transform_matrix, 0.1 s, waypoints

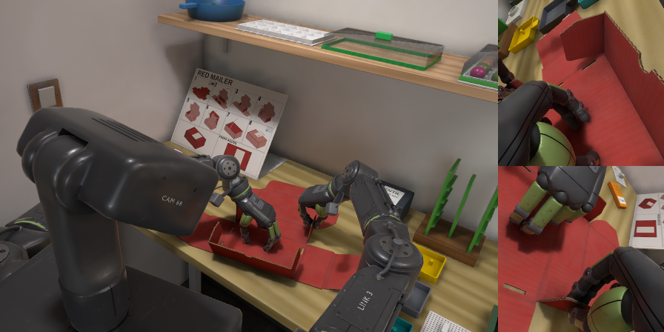R 669 -105 54, 18 -4 -98, 20 98 0, 1, tips 15 36 124, 23 50 125, 6 54 125, -11 40 66, -21 39 59. L 570 12 17, 0 1 -100, -10 100 1, 36, tips 15 -22 124, 24 -74 125, 6 -73 125, -10 -40 66, -21 -39 60. Base. Camera -199 -249 715, 81 31 -50, 39 -92 6
right matrix: -0.962 0.204 0.182 0.669 0.200 0.979 -0.041 -0.105 -0.186 -0.003 -0.982 0.054; gripper: 0.001; thumb: 0.015 0.036 0.124; index: 0.023 0.050 0.125; middle: 0.006 0.054 0.125; ring: -0.011 0.040 0.066; little: -0.021 0.039 0.059
left matrix: -0.995 -0.100 -0.002 0.570 -0.100 0.995 0.005 0.012 0.001 0.005 -1.000 0.017; gripper: 0.036; thumb: 0.015 -0.022 0.124; index: 0.024 -0.074 0.125; middle: 0.006 -0.073 0.125; ring: -0.010 -0.040 0.066; little: -0.021 -0.039 0.060
base: 0.000 0.000 0.000

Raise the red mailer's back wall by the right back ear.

right matrix: -0.961 0.211 0.177 0.670 0.208 0.977 -0.038 -0.105 -0.181 0.000 -0.983 0.052; gripper: 0.000; thumb: 0.020 0.068 0.107; index: 0.020 0.036 0.117; middle: 0.005 0.039 0.115; ring: -0.010 0.040 0.060; little: -0.020 0.039 0.056
left matrix: -0.994 -0.112 -0.006 0.568 -0.112 0.993 0.040 0.016 0.001 0.041 -0.999 -0.002; gripper: 0.040; thumb: 0.015 -0.021 0.125; index: 0.024 -0.079 0.127; middle: 0.007 -0.073 0.125; ring: -0.010 -0.040 0.067; little: -0.021 -0.039 0.059
